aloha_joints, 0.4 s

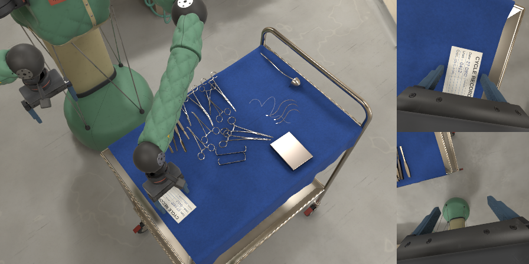R joints 112 60 -93 120 107 -98 61, 637 -281 1096, 0 0 -100, 0 -100 0, 110. L joints 93 3 -100 58 80 -73 63, 1009 -151 883, 34 3 -94, 8 -100 -1, 86. Torso joints 571. Camera 1429 -301 2029, -42 27 -86, 61 79 -5
[1.625, 0.048, -1.747, 1.019, 1.388, -1.280, 1.104, 0.78, 1.947, 1.040, -1.623, 2.091, 1.864, -1.711, 1.065, 1.00, 0.571]

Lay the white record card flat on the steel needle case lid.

[1.617, 0.046, -1.749, 1.017, 1.380, -1.275, 1.111, 0.78, 1.947, 1.040, -1.623, 2.091, 1.864, -1.712, 1.064, 1.00, 0.571]
